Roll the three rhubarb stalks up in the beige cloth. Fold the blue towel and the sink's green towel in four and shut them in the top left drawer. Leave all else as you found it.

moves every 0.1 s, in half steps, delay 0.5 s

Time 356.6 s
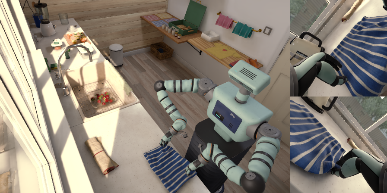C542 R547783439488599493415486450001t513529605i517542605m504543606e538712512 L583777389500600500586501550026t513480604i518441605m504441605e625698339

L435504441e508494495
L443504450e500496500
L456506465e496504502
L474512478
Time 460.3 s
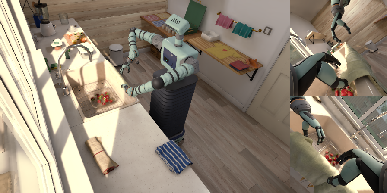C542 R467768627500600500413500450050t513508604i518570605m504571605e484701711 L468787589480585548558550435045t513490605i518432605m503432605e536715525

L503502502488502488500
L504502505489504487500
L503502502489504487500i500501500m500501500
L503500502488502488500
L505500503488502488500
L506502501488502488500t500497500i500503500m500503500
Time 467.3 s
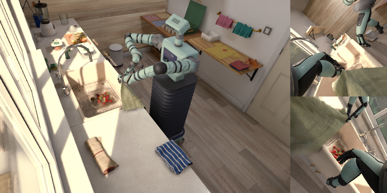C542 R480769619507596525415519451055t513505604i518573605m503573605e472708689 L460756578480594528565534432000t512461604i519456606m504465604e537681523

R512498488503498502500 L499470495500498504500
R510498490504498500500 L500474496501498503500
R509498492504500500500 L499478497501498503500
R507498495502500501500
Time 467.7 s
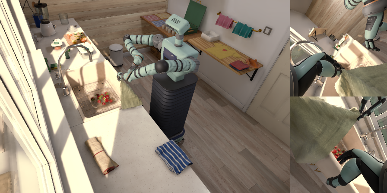C542 R483769617505595530415520451055t513505604i518573605m503573605e470709682 L459749576477593527565536433000t512461604i519456606m504465604e539676523

L503494499
hold
hold
hold
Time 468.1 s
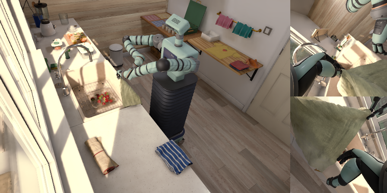C542 R484769615505594533415521451055t513505604i518573605m503573605e469709677 L458743576474593527566537434000t512461604i519456606m504465604e540673522

hold
hold
hold
hold
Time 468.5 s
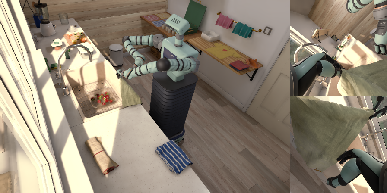C542 R485769614504594532415521451055t513505604i518573605m503573605e469709677 L458743576474593527565538434000t512461604i519456606m504465604e540673522

hold
hold
hold
hold
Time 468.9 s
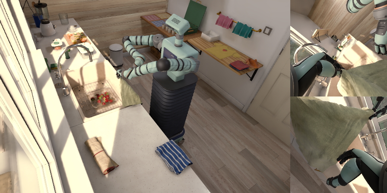C542 R485769614504594532415521451055t513505604i518573605m503573605e469709677 L458743576474593527565538434000t512461604i519456606m504465604e540673522

hold
hold
hold
hold
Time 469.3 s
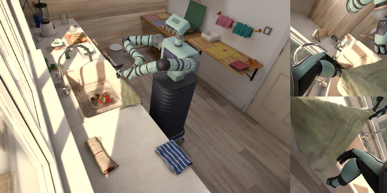C542 R485769614504594532415521451055t513505604i518573605m503573605e469709677 L458743576474593527565538434000t512461604i519456606m504465604e540673522

hold
R509498484497500501500t500506500i500494500m500495500 L502494497498500499500
R516498472493502500500 L501490494499500497500
R518498464491502499500t500506500m500495500 L500488493499502495500
R521498459491502499500t500501500i500499500m500499500 L498488492500502493500
R525498457488502500500t500506500i500496500m500498500 L498486492499500495500
R524498454488502500500t500501500i500498500m500498500 L499486490497500494500
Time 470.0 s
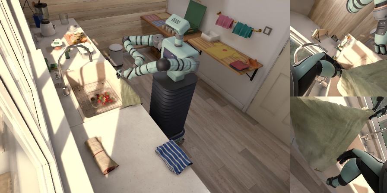C542 R485769614504595532415520451055t513505604i518573605m503573605e469710676 L458743575474593527566537434000t512461604i519456606m504465604e540673522

R525498452488500500500t500505500i500496500 L499486490498502492500
R525498452487500502500t500499500i499500500 L498486492498502492500
R524498451487502502500i500501500 L498486492497500494500
R524500451488502500500t500499500i500501500 L498486492497500494500
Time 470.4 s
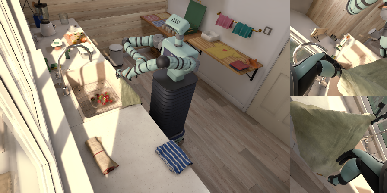C542 R489770605505596526415517451044t513511604i518568605m504568605e468712668 L457741574478594526566534433000t512461604i519456606m504465604e539669527

R523500453488500500500 L499488490498502492500
R521500456488500500500t500503500i500497500m500497500 L498486492498502492500
R516500456491502499500t500505500i500495500m500495500 L498488492499500495500
R515500453491500499500t500501500i500499500m500499500 L499490495499500495500e494506506
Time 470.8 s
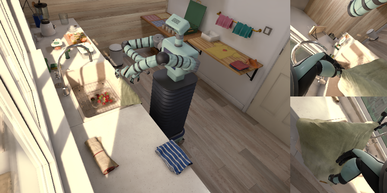C542 R493770594504598517414512451039t513514604i518565605m504566605e469715658 L456739572484596525568529432000t512461604i519456606m504465604e538665532

R512498451490500501500t500506499i500496499m500498499 L500490493498500492500e495508504
R507498448490500501500t500501500i500498500m500498500 L498488492498500492500e491510508
R504500445490500501500t500505500i500496500 L498490492500502493500e494512506
R502500445492500502500t501511498i500493499m500495499 L497490494500502493500e492512509
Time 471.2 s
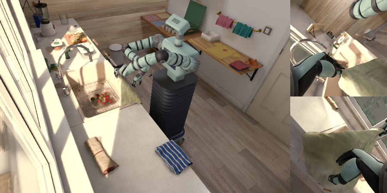C542 R498771584505599509414508451038t513514604i518564605m504565605e470718649 L455737570490597523568524431000t512461604i519456606m504465604e537664536

R499500446492500502500t500502500i500499500m500499500 L499490495498500492500e492512507
R495500449491500499500t500497500i500502500 L499490495497500494500
R490502450493500500500i500504501 L500492496499500495500
R486502453493500500500 L499492497500500496500
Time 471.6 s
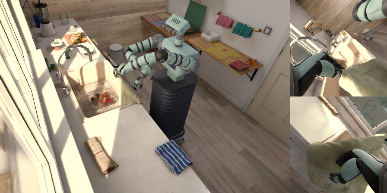C542 R499771572504600502413505450030t513518604i518561605m504562605e473721641 L455735568495597522569519431000t512461604i519456606m504465604e536665537

R483502458493500500500 L501494498499500497500e494514494
R480502463493500500500t500501500 L501496498
R474504464i500499500 L503496499500500500500
R467506465497500498500
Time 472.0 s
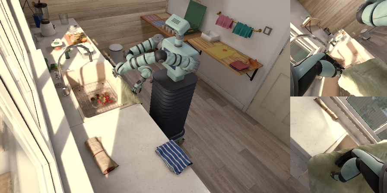C542 R498772560504600497413502450026t513521604i518559605m504560605e476723635 L454734566501598521570514430000t512461604i519456606m504465604e535667538

R461506463495500497500
R455508462494500499500
R451510465
R455510467496500500500
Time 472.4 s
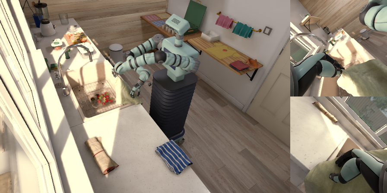C542 R493773550504600493413500450029t513518604i518561605m504560605e478724631 L453733566503598521570513430000t512461604i519456606m504465604e535668538

R462508471
R469506477
R485502486497500501500
hold
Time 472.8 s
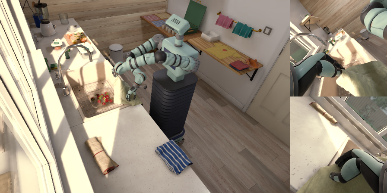C542 R484776541506599490413500451028t513519604i518560605m504560605e480725628 L453733566503598521570513430000t512461604i519456606m504465604e535668538

hold
hold
hold
hold
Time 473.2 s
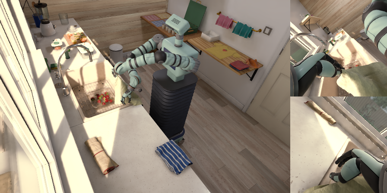C542 R476778535506599489413500451028t513519604i518560605m504560605e481725626 L453733566503598521570513430000t512461604i519456606m504465604e535668538

L502498504
hold
hold
hold
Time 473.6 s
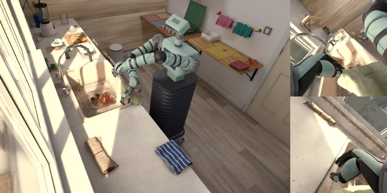C542 R475778535506599488413499450028t513519604i518560605m504560605e481725626 L453733566503598521570513430000t512461604i519456606m504465604e535668538

hold
hold
hold
R504492500503500502500t500497500i500502500m500502500 L504484500501500503500
